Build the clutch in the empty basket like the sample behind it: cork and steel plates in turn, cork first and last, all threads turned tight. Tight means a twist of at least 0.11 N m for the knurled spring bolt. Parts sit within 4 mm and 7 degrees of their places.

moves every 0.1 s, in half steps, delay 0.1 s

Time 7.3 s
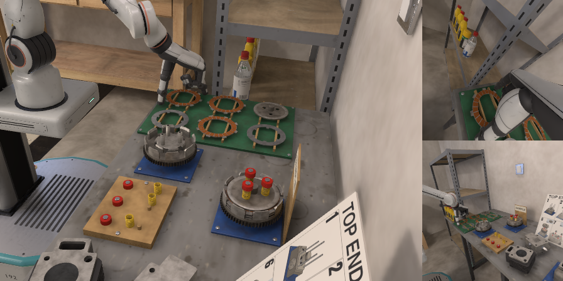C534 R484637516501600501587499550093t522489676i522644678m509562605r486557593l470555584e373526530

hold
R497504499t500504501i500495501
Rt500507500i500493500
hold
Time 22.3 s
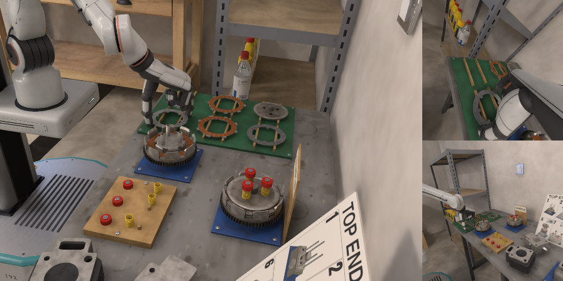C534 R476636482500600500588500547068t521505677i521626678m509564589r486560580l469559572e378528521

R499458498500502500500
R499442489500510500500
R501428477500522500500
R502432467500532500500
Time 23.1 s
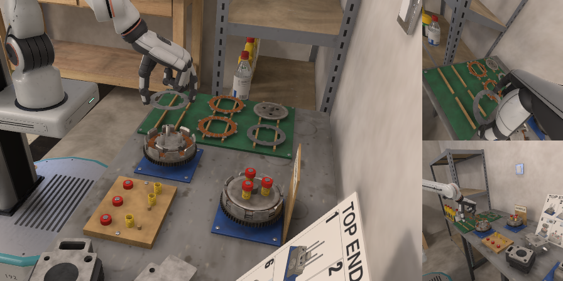C534 R477617473500600501598500519069t522505677i522626678m509564589r485561579l469559572e371526527

R501484461497536499500
R501488461497538499500
R502490462497538499500
R502492462498538501500
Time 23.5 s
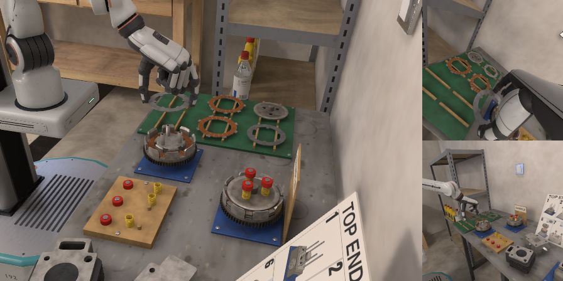C534 R478613464500600501599500487069t522505677i522626678m509564589r485561579l469559572e369526528

R502492462498536501500
R502492462497536499500
R502492462497538499500
R502492462498538501500
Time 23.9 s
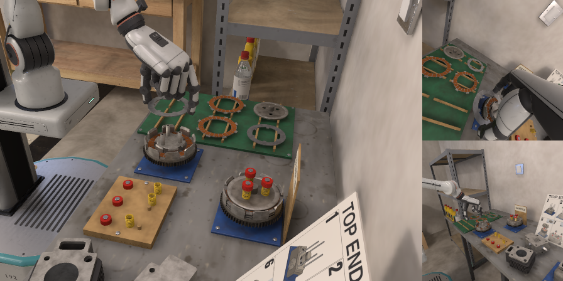C534 R479611455501600501592500460068t522505677i522626678m509564589r485561579l469559572e369526528

R502494462498536501500
R502498462498536501500
R502502462498536501500
R503508464498534501500
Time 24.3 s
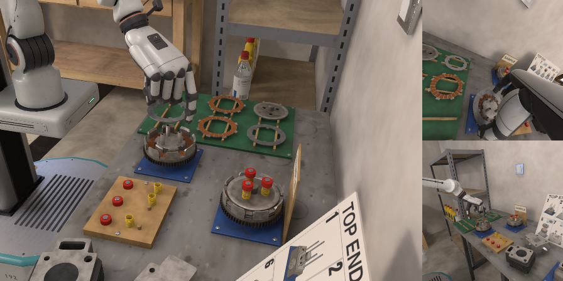C534 R480610446501600501577500436068t522505677i522626678m509564589r485561579l469559572e371526527

R503514469496532502500
R503522471496530502500
R501534477498526501500
R499536482498518501500
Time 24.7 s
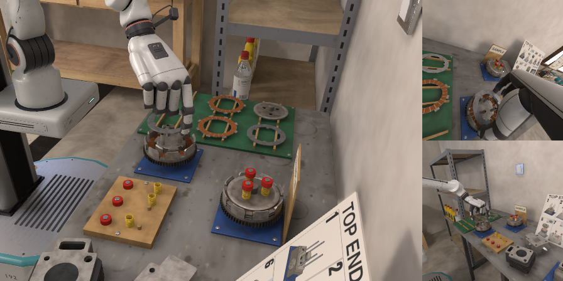C534 R481614439500600500559500420068t522505677i522626678m509564589r485561579l469559572e376527524

R500532491498510501500
R499520498
R498512501
R498506501
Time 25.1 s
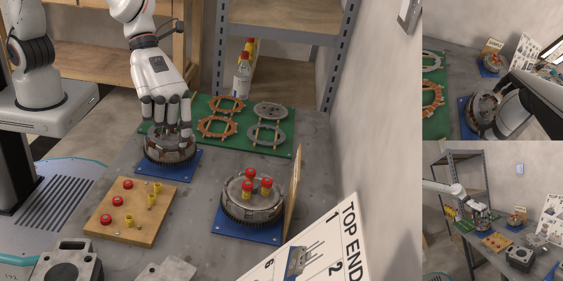C534 R481620437500600500554500416068t522505677i522626678m509564589r485561579l469559572e379528522

hold
hold
hold
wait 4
R497498499498498501500
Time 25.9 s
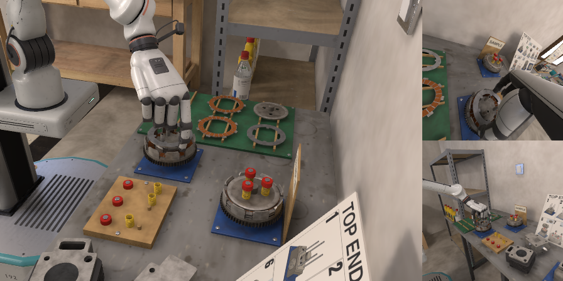C534 R481621437500600500554500416068t522505677i522626678m509564589r485561579l469559572e379528522

R499500498
R500506500498498501500
R500510500
R498506501
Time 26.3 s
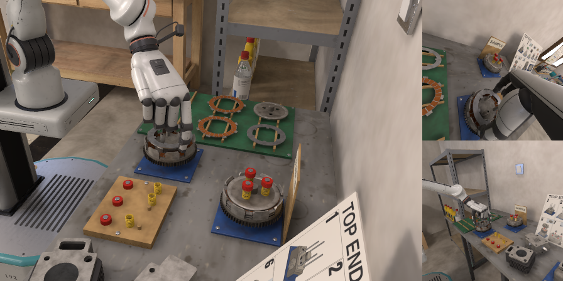C534 R481622437499600498555499417068t522505677i522626678m509564589r485561579l469559572e379528522

hold
hold
Rt500506500i500494500
Rt499500500i500499500
Rt500499500i500501500
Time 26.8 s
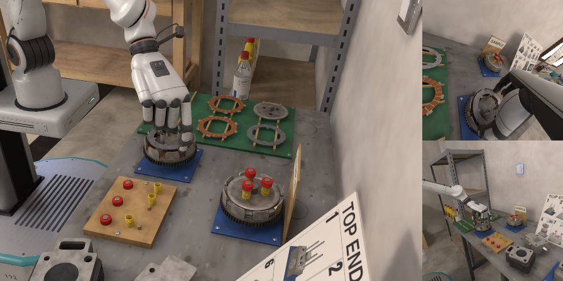C534 R481623437499600499555499417069t522505676i521626678m509564589r485561579l469559572e380528521

Rt500498500i500501500
Rt500498500i500502500
Rt500497500i500503500
Rt499493500i500507500m500498506r500498505l501498504
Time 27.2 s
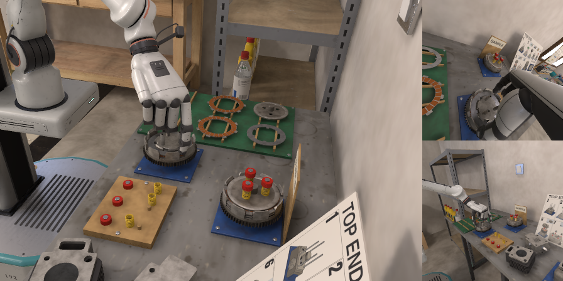C534 R481623437499600498555499417072t523503676i521628678m509564589r485561579l469559572e380528521

Rt499493500m500499508l500498504
Rt499498500m500500508r501496506l501497508
Rm500500509r500498507l500499505
Rt500502500m500499507r500499506l501500505
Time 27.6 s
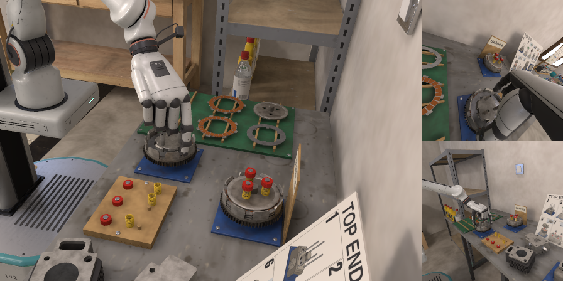C534 R481623437499600498555499417081t522497676i521634678m509563598r486557586l469556579e380528521

Rt500501500m500499506r500501505l501500502
Rr500500503l501500502
Rr500500503l500500502
Rl500500502
R499490503t500495500i500505500
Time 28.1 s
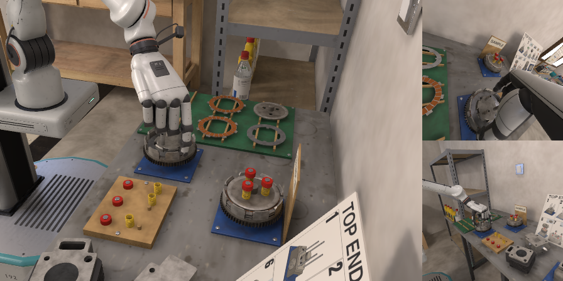C534 R481623437499600498555499417079t522498676i521634678m509562605r486557593l469556583e380528521

R502474504500498500500t500491500i500510500l501499501
R507458510500490500500i500507500
R513452520500480500500i500503500
R520458528500472500500
